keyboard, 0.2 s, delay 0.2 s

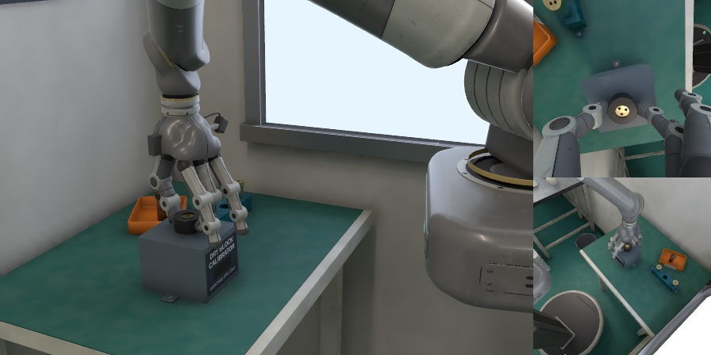R -138 404 956, 0 100 0, 76 0 -66, 42, tips 0 -33 175, 30 95 176, 0 32 178, -30 95 176. Camera 1377, -1 33 94, 100 2 0

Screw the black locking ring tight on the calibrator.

> e2 z7 thumb 0 -3 0 middle 0 4 0
